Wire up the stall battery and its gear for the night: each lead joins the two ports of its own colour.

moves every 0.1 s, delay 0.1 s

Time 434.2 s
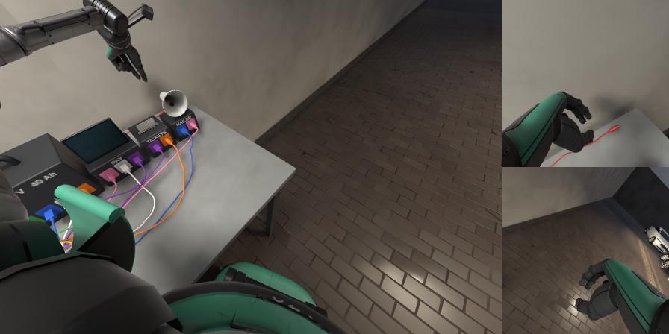C553 R619511274500600500560500580024t515527624i524566625m506566625r490540566l479539559e622525200 L396573409500599511573507432018t514470624i523436625m506436625r490460566l478461559e398523303 E521546

L493555510500500499500
L496548505
L498537501
L498525500
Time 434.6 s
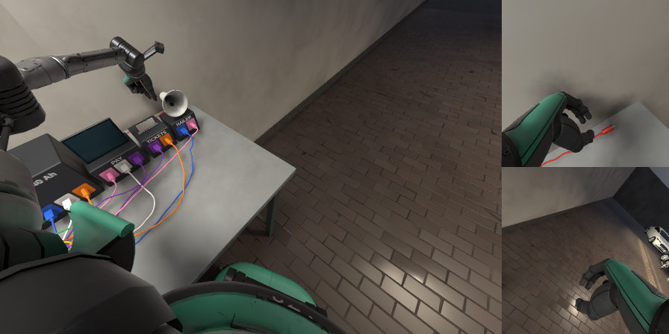C553 R619511274500600500560500580024t515527624i524566625m506566625r490540566l479539559e622525200 L393595413501600510573506432018t514470624i523436625m506436625r490460566l478461559e403530307 E521546

L499512499
L500504500
hold
hold
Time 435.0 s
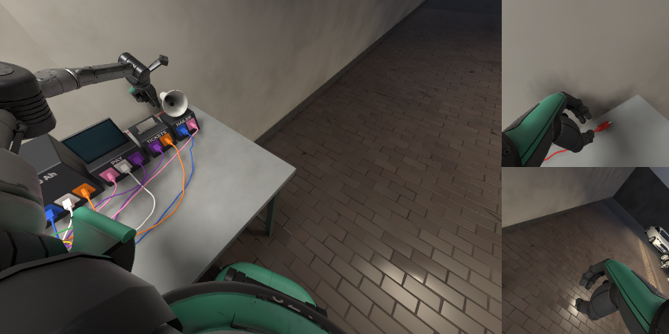C553 R619511274500600500560500580024t515527624i524566625m506566625r490540566l479539559e622525201 L392600413501599510573506432018t514470624i523436625m506436625r490460566l478461559e403531308 E521546

hold
L502509502500502499500t501503500i500497500m500497500
L504519504500503499500
R500500500 L504523505
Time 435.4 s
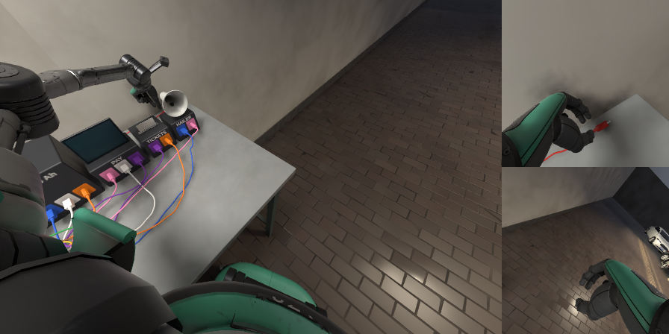C553 R619511274500600500560500580024t515527624i524566625m506566625r490540566l479539559e622525201 L393604414502599510572505431022t515472624i523434625m506434625r490460566l478461559e405533309 E521546

L503519505500502500500
L502514503
L501510501
L500506500t500501501
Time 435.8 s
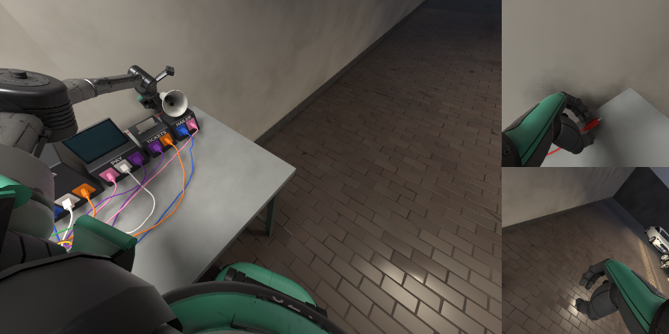C553 R619511274500600500560500580024t515527624i524566625m506566625r490540566l479539559e622525200 L394611415503599510571505429024t515472624i523433625m506433625r490460566l478461559e408537311 E521546

L500502500
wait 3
L500503500t500502500
L500504500
hold
L499504500t500503501
